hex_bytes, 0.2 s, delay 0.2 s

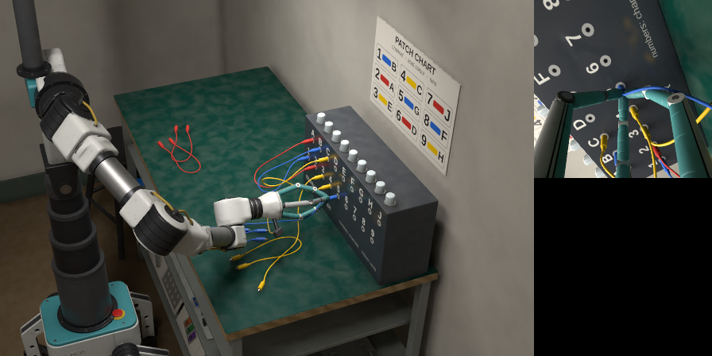R 163 1373 1775, 92 12 37, -37 53 76, 0, tips 0 -7 198, 7 5 199, -3 2 199. Base. Camera 1489, 0 59 81, 100 0 0

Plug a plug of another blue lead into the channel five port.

8067FD7EC800800800ED980073484D8E688787A70188D87A800800800
